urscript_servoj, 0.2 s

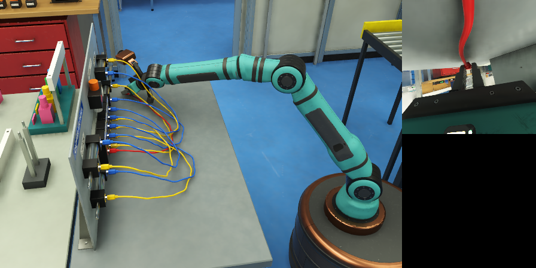R joints 10 35 69 -27 24 33, 1138 -228 876, 75 -32 -58, 39 92 0, 14. Camera 617 1256 1803, 9 -79 -61, -99 -11 0
servoj([0.1715, 0.6065, 1.2127, -0.4751, 0.4124, 0.5736])
rq_move(223)

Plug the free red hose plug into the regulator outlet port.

servoj([0.1777, 0.5653, 1.2055, -0.3590, 0.4414, 0.4367])
rq_move(255)
